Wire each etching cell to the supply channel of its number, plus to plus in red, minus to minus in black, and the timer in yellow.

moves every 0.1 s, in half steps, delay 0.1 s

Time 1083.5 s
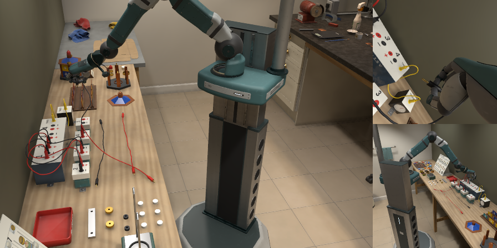C530 R375674636469587537407479470000t517537606i519556607m507545563e480570620

R406514499526480502500
R424526455525474504500
R445534420520474503500
R463540404519472505500
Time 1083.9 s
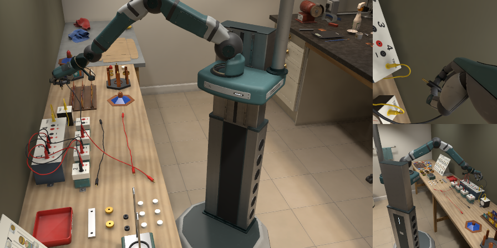C530 R359679630461580546414485452000t517537606i519556607m507545563e471583617

R472542408519472505500
R479544429524474505500
R485542451528474506500t503520488i504482487
R491542468531476506500t504522486i505480485
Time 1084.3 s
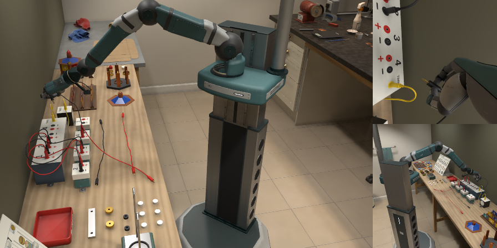C530 R353687616449570550425493434000t517537606i519556607m507545563e467592610

R494540478531478506500t504519488i504482487
R496540482532478507500t503516491i503485490m500500499
R496538485531478509500t502512494i502488493
R495540486531480509500t502509496i502490494
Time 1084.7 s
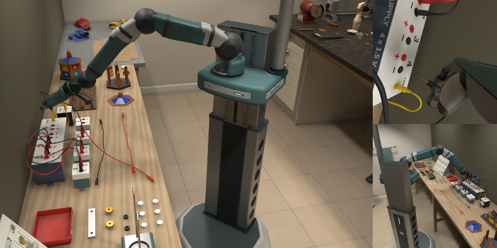C530 R352695612437555556437506423000t517536606i520556607m507545562e464600608

R497540488532480507500
R495540486532480507500
R495538486531482509500
R497526490522488507500
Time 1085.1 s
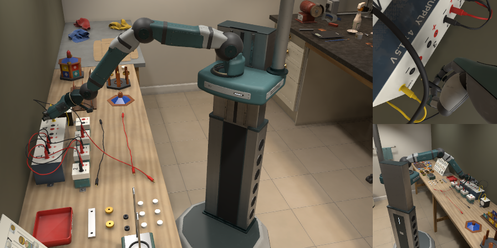C530 R350703609427537557447522418000t517535606i520556607m507545562e462609606

R501510496510494503500
hold
hold
R500500500
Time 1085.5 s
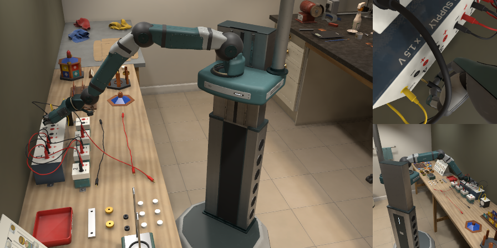C530 R350704609425534557449525418000t517535606i520556607m507545562e462610606

hold
R499506502493504500500
R499518504480510500500
R496524505477512500500
R492516501
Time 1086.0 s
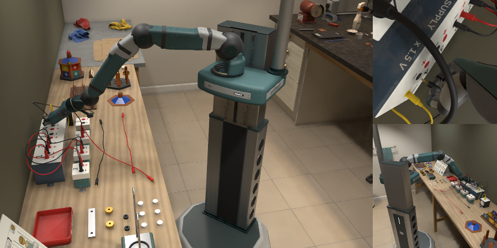C530 R350707610428540557445516418000t517535606i520556607m507545562e461613606

R490508500496502499500
R490504500
R491506498
R491506498
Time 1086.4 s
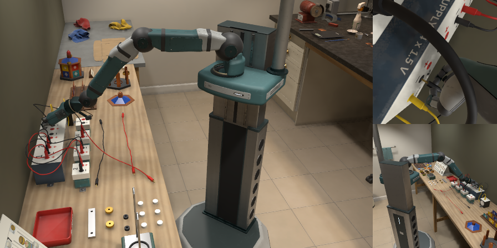C530 R348709610429541557444515419000t517535606i520556607m507545562e461616606

R493506500
R497508500t503514493i501488493m500500501
R503506500496502499500t504516491i502486491
R507500500487506498500t504518489i502484489
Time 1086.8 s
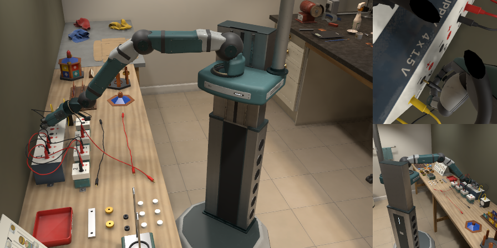C530 R347710610429542557443514419000t516536606i520556607m507545562e461618606

R512496501481510495500t505520488i503483488
R514496501479510494500t505522486i504481486
R517496500479512494500t506521487i504482487
R519498502478512493500t505522487
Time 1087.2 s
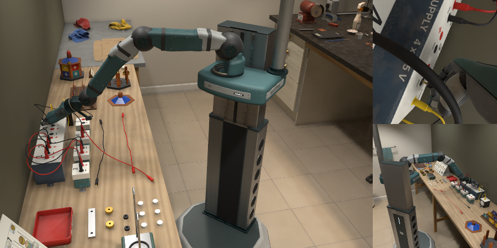C530 R350709610435553555438505422000t516536606i519556606m507545563e461613607

R514500501482510494500t506523486i505481486
R510502500
Rt505522485i505480485
hold
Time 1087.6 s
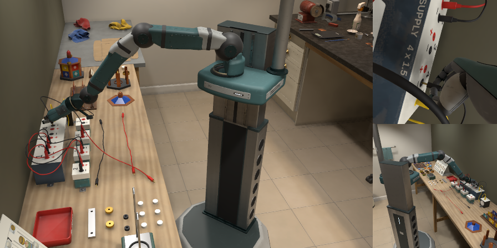C530 R352709610439558553434500425000t518536606i519556607m507545563e462611607

R504504498
hold
hold
hold
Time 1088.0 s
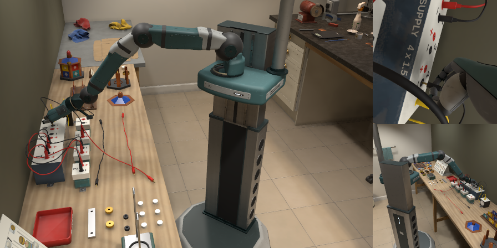C530 R352709610439558553434500425000t518536606i519556607m507545563e462611607

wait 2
R505504496
R505508496
R505512496
R506514499
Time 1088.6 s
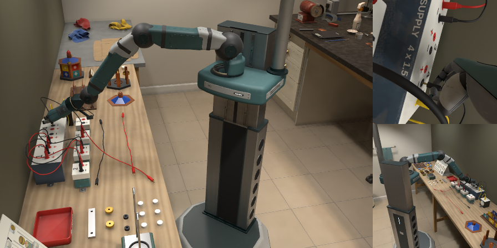C530 R352710610439558553434500425000t518536606i519556607m507545563e462612607

R506516499
R506518499i505479484
R508520499
R507526500
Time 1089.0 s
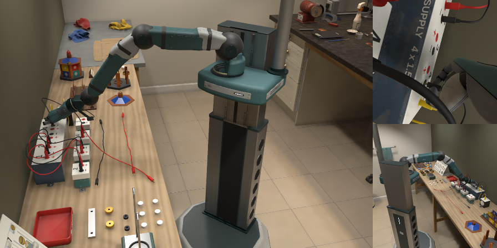C530 R352711610438558553434499425000t518537606i519556607m507545563e461613607

R509530502500500497500
R507530500
R505526496t504522485i505479485
R507528498
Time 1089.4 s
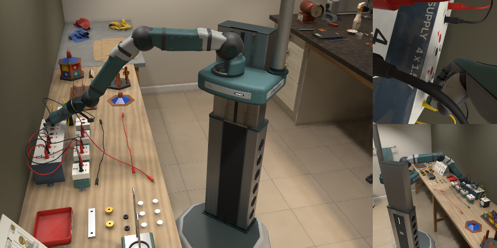C530 R352713610438558553434498425000t517537605i519557607m507545563e461615607

R510530497
R509530502
R509530504
R506532505
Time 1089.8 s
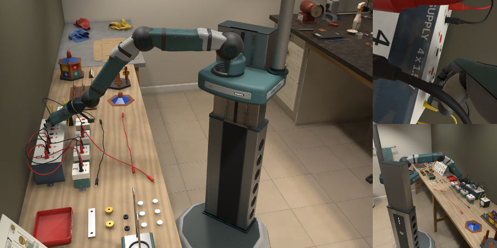C530 R353713610438558553434498425000t515538605i518557608m507545563e461615607

R502530504t504517490i504483489
R500516500t502506498i501493497
R500502497t501499500i500501500
R498498496t501497501i500503500
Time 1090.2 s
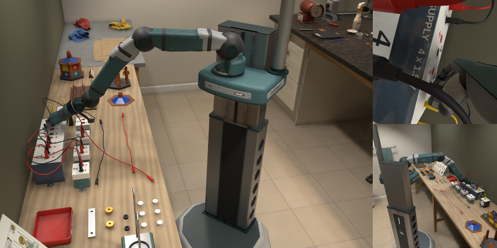C530 R353713610439559553434499425000t515536605i518558608m507545563e461615607

R500492497t501496501i500505500
R510480490502498501500t501493501i499507500m500499505
R520468483502496501500t502493501i499505500m500499506
R533458483500498497500t502497501i499502500m500500506
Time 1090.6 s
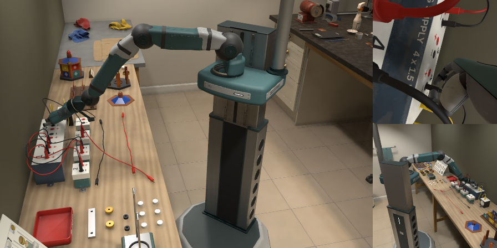C530 R355710607438559552435500424010t516529606i518565608m507544567e462609606

R540448487496500495500t502500500m500500506
R547440501493504492500m500500505
R553432513488508489500m500499504
R557426521488512486500m500500502
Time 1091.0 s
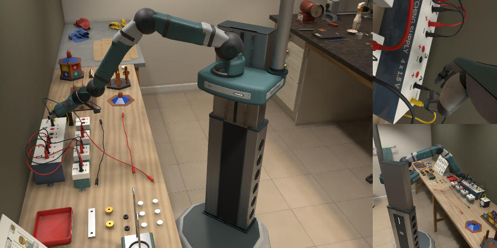C530 R365698607443564551433499426010t518529606i517565608m507544573e467592606

R554430521488512486500
R534456515
hold
R500500503
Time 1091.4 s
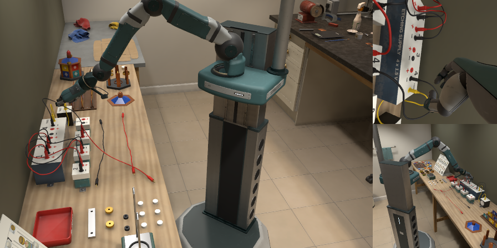C530 R372688609449570550430500429010t518529606i517565608m507544574e472580607

hold
R506494502498502499500
R534470501492506497500
R566446500486510495500
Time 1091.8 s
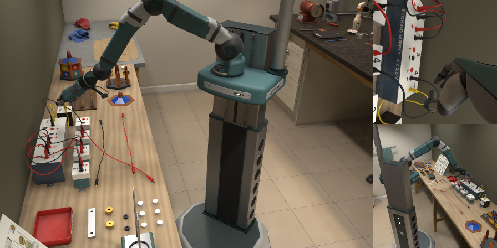C530 R375686610451572549428499430010t518529606i517565608m507544574e474577608

R586438492481512495500
R593450483478514493500
R591478466474514491500
R586504452470514490500
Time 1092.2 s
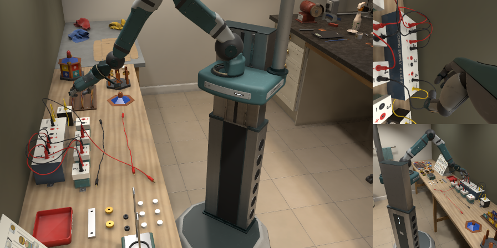C530 R394677605459581541422492438010t518529606i517565608m507544574e487562607

R582520442468514489500
R580528438468514489500
R578530436470514487500
R580532435471512485500
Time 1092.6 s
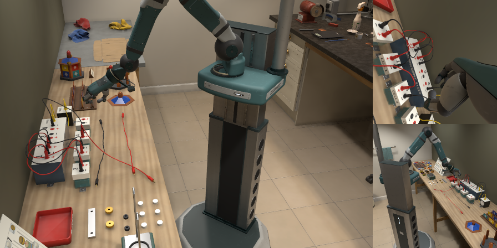C530 R412682592469592526415486449010t518529606i517565608m507544574e491558602

R580530435471512485500
R580530435472512487500
R578532434472512487500
R578534434474510485500
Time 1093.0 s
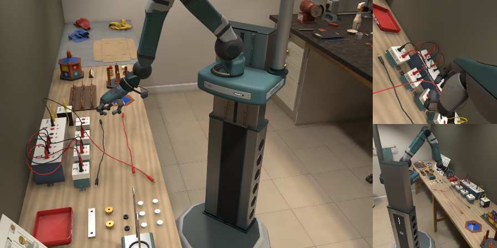C530 R429689579480598508410485460010t518529606i517565608m507544574e492558596

R576542437475510483500
R573550440478508483500
R571560443479508484500
R565570447481506485500
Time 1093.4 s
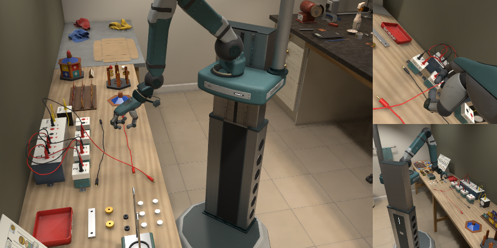C530 R445699566491599493406490468010t518529606i517565608m507544574e489563588

R558578454484506488500
R554584458487504488500
R552590461488504489500
R548592463488504489500
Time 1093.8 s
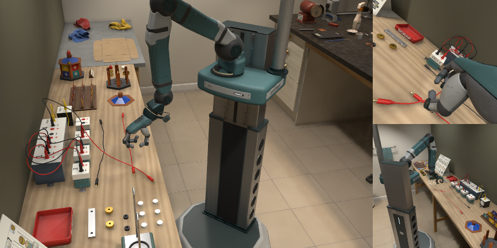C530 R457717557500599483404495473010t518529606i517565608m507544574e481579576

R548592463488504489500
R545584467490502490500
R530554480
hold
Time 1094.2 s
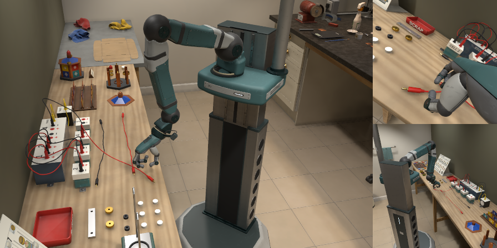C530 R466734551506597477403500475010t518529606i517565608m507544574e478596566

R501500498
hold
R501502496
R504514485500496500500
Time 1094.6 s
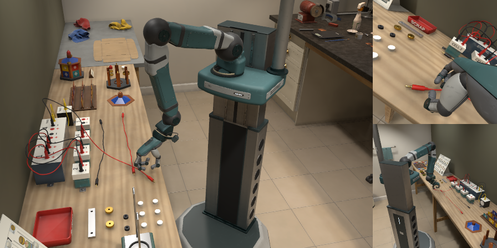C530 R466734550506597477403500474010t518529606i517565608m507544574e478596566

R507524475500494500500
R507530470500492500500
R507530475500494500500
R504526488
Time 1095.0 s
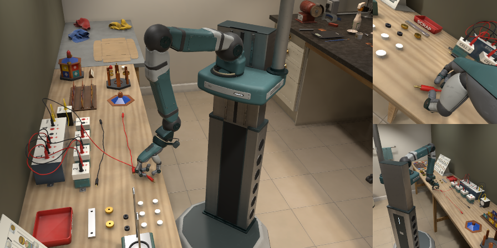C530 R467740545507597477405500470010t518529606i517565608m507544574e479602562

R502522497
R500512500
hold
Rt500505501i501495501
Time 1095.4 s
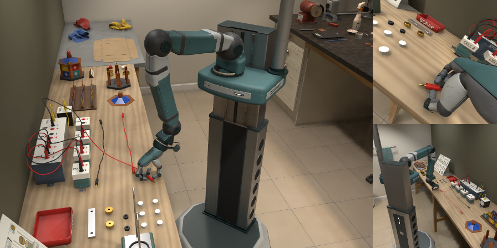C530 R467742545507597477405500469010t518529606i518564607m507544574e479605561

hold
hold
Ri500495500
Ri500495500
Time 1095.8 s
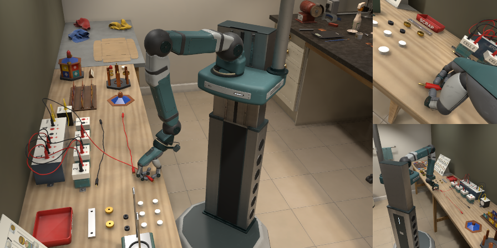C530 R467742545507597477405500469004t518533606i518560608m507544574e478604561

Rt499501499i500496498
Rt500510494i502490493m500500498
Rt502519489i504483488m500500497
Rt502521488i504482488m500500497
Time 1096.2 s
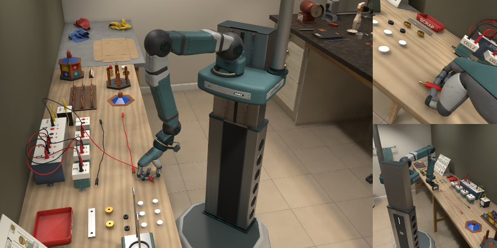C530 R467742545508597477405500469000t518535604i519556606m507544572e478605561

Rt502521488i504481489m500500497
Rt502521488i504481488m500500497
Rm500500497
Rt502521487m500500497
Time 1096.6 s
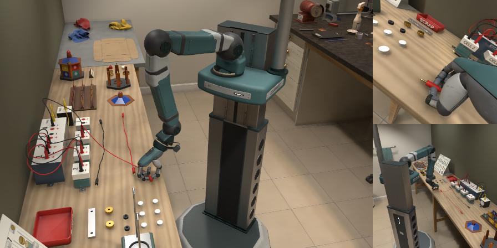C530 R467742545507597477405500469000t519536605i519556606m507544568e478605561

R500498497
R498484499i504481487m500500497
R494462508502500501500t502519488i504482488m500500497
R482442524504500505500t501516491i503485491
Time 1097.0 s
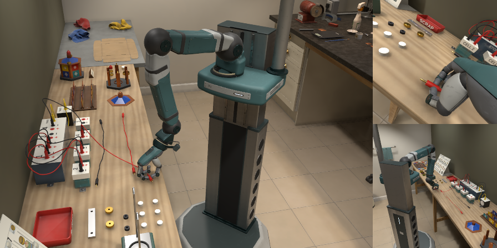C530 R467738545507597477405500469000t519536605i519556607m507544565e479601562

R470430540506500509500t500512493i502488493m500500497
R460424550509502512500t500508495i502491495
R455422556510502513500t500510494i501490494m500501498
R454420558510502513500t501513493i501488493m500501500
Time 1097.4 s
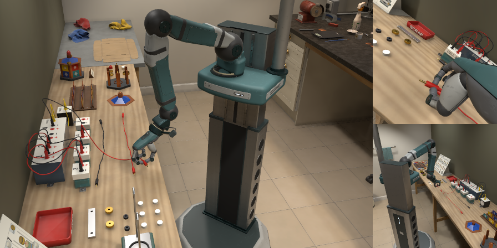C530 R459723555499598482405494470000t518535605i519556607m507544562e479585573

R454420558513500512500t502515491i503486491
R454422558513500512500i503486492
R454422558513500512500t501512493i502488493
R454422558513500512500t500509495i502491495
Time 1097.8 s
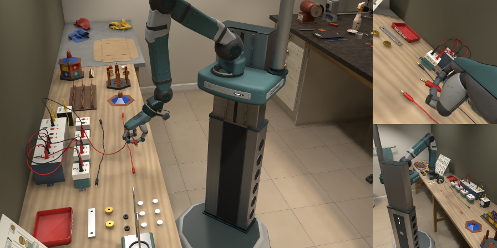C530 R449706567490599491406488469000t519535605i520556607m507545562e484569585

R451422558514500511500
R450424560514502511500
R446428562516502509500
R442436564516502509500t501512494i501489494
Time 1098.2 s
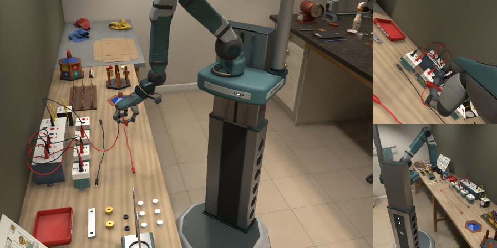C530 R438690579482598501407484468000t518535605i520556607m507545562e494557596

R436444564517502510500t501511494i501490494
R429452567517502510500t502513493i502488493
R424462568517502508500t502515491i502486491
R421472568517502508500t502517490i503484490
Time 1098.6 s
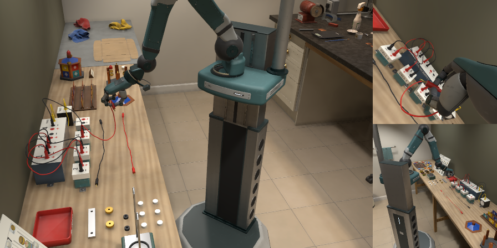C530 R423679593476596513407481467000t519535605i519556607m507545562e497553604

R418482568517502508500t502520488i504482488
R416488567517502508500t502521486i504481486
R416492567515500506500
R415494566515500506500
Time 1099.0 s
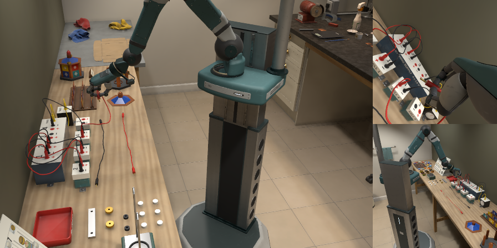C530 R405676607472593524408481466000t519536605i519556607m507545562e492557609

R415492566515500506500
R414492568516500505500
R415494566516498505500
R416494564518498506500
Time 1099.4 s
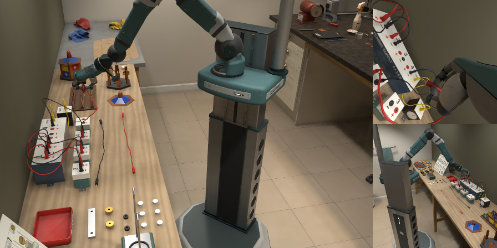C530 R387675621468589534409482463000t519536605i519556607m507545562e485564614

R412496559518496506500
R409498551518494506500
R412508516521488506500
R426524469521480506500
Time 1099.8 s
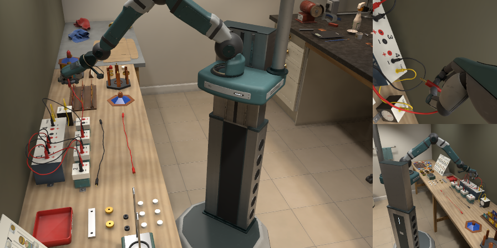C530 R368675631463582544412484456000t519536605i519556607m507545562e476575617

R444534428518476506500
R461538405515474506500
R473540407518474506500
R481544423522474507500
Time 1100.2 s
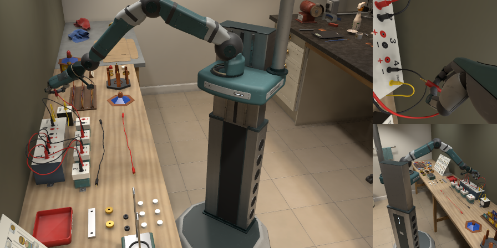C530 R358682615452575547422488439000t519536605i519556607m507545562e470585610

R486546442526476509500
R490546460527478511500t502519488i504482487
R493544472529480512500t502517490i504483489
R496544482530480510500t501513493i503487492m500501499
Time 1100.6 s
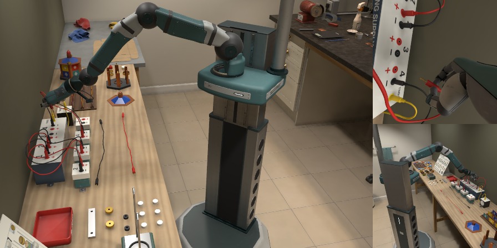C530 R355691606439561551434496425000t519536605i519556607m507545562e466594606

R496544485532480511500t500509495i502490494
R496542485530482513500t500508496i502491495m500500499
R496542485530482513500m500499500
R496544485532482511500
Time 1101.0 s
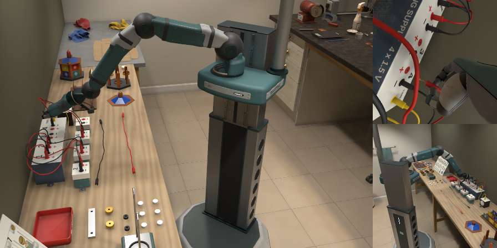C530 R354700603428543554444509417000t519535606i519556607m507545561e463604604

R497534488526486509500
R499518494
hold
R501500498
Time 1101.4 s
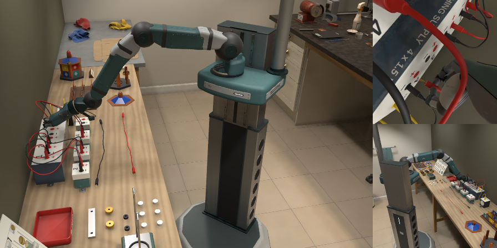C530 R353704602423534554449517416000t519535606i519556607m507545562e462609603

hold
hold
R500508500488506503500
R499516502477510507500
